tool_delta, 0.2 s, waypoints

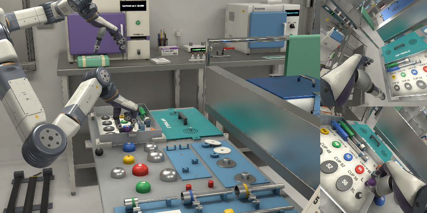R -123 475 1305, 0 100 0, 88 0 47, 12, tips 15 27 124, 15 63 125, 7 45 62, -10 42 56, -22 42 51. L -203 233 1551, 0 100 0, -88 0 -47, 96, tips 15 12 123, 21 -106 124, 4 -106 125, -13 -107 122, -28 -104 102. Base. Camera 526, 0 29 96, 100 1 0

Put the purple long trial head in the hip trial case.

R500500506500500500488t502518495i503485495m500500500r500500500l500500500 L500500500
